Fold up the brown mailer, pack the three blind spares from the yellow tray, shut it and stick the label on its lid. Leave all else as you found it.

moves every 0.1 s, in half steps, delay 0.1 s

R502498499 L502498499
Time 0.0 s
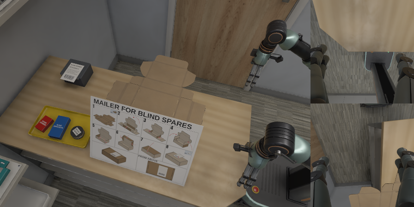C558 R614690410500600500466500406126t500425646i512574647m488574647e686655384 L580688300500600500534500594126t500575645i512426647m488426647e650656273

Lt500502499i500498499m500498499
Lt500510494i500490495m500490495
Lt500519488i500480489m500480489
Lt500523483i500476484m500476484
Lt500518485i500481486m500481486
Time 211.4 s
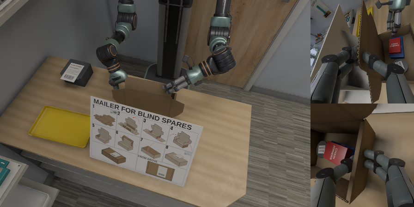C558 R466714389536578449409541498009t500485645i512511647m488511646e462682496 L510667370414546479517566574000t500508644i512490647m488496644e576672452

Rt500512495i500489496m500490496 L503530516463500507500
Rt500513495i500488495m500489496 L502532512463500507500t500484492i500522490
L502536510463500507500t500483491i500520491
Rt500514494i500486495m500488495 L501536508463500507500
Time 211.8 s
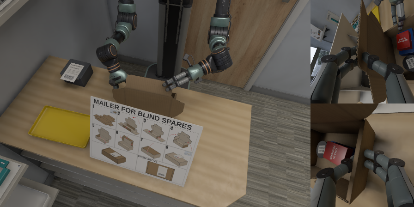C558 R466714389536578449409541498008t500485645i512511647m488511646e462682496 L511670374411531467511586550000t500506643i512489647m488494645e580680465

L501538506463500507500
Rt500516493i500485494m500486494 L501534504463500507500m500516493
L501532504465500507500i500517492
Rt500517492i500484493m500486494 L501532504463500507500
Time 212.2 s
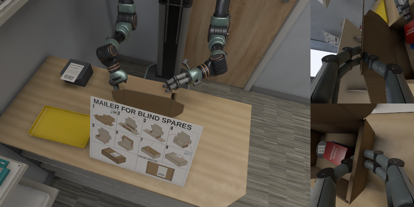C558 R466714389536578449409541499008t500485645i512511647m488510646e462682496 L511674375410517461506596527000t500506644i512492647m488492646e581683472

Rt500518491m500485493 L500532502463500507500i500515493m500518492
L500534498463500507500
Rt500519491i500483492m500484493 L499532496463500509500
L499532492465500509500i500513494
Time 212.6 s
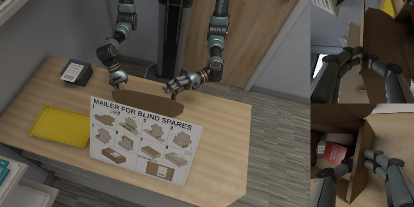C558 R466714389536578449409541499008t500485645i512511647m488510646e462682496 L511678374409497459499600496000t500507644i512493646m488491646e581685476

L498534490465500507500
L498534488465500507500
L498530490469500506500t500487493i500509496m500516493
L500520498t500496498i500503499m500506498
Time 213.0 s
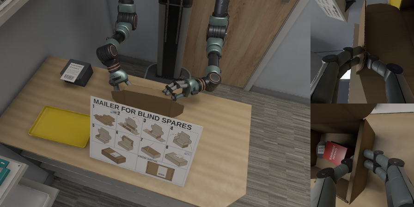C558 R466714389535578449409541499008t500485645i512511647m488510646e462682496 L511682372410482461493596472000t500506644i512493646m488489646e580684473

L501506508504500497500t500501500i500499500m500501500
L503498514513500495500t500503500i500498500m500500499
Rt500517492i500485493m500487494 L503490514515500495500t500501500i500501499m500502499
Rt500514494i500488495m500489496 L505488515516500497500t500502500i500501499m500502499
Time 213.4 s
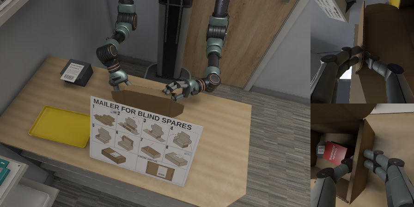C558 R466714389535578449409541499008t500485645i512511647m488510646e462682496 L511682374410483460494596473003t500508644i512489647m488486647e580684474

Rt500510496i500491497m500492497 L509486515518500497500t500504500i500498499m500499500
Rt500503499i500497499m500497499 L529486515525500493500t500513501i500488499m500490500
Rt500499500i500501500m500501500 L550484515531500492500t500506501i500494499m500495500
Rt500498500i500502500m500502500 L558484516537500493500t500511501i500488498m500489499
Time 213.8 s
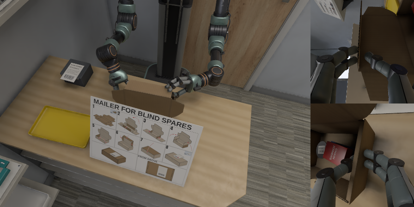C558 R466714389536578449409541498010t500484645i512512647m488511647e462682496 L517679377409495458498600492019t500517645i512480647m488480647e587686479

R503492504t500501500i500500499m500500499 L554486514538498495500t500505501i500494499m500497500
R501466504t500500499i500500499m500501499 L540490509536496497500t500508500i500494500m500495500
R499442504t500495500i500507500m500507500 L529494505535492500500t500505500i500498501
R498452502t500491500i500511500m500511500 L513498502523494502500i500500501
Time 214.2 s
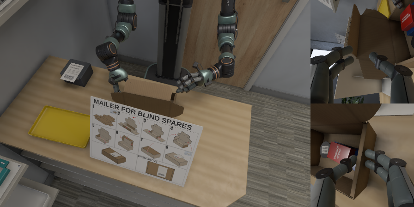C558 R466707390536578449409541498014t500482645i512514647m488514646e461682495 L526678378411509456501598518032t500525645i512474646m488475646e597685481

R498480502500498500500t500494500i500509500m500509500
Rt500498500 Lt500501500
Ri500501500m500501500
hold
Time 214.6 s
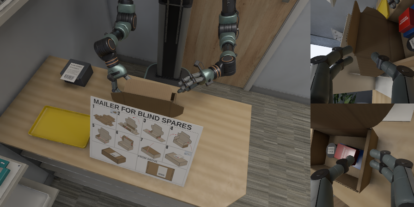C558 R466705390537578449409541497029t500476645i512523647m488522646e461681494 L526678378411510455500597522034t500526645i512474647m488475647e597685481

L501496504
R496488509496498501500t500497500i500502500m500503500 L505498503508498501500t500501500i500499500m500499500
R487470517489492504500 L508500501523492502500
R478458526483488505500t500495500i500505500m500505500 L510500500531488504500t500502500i500498500m500498500
R475454531481484506500 L510500500536486506500
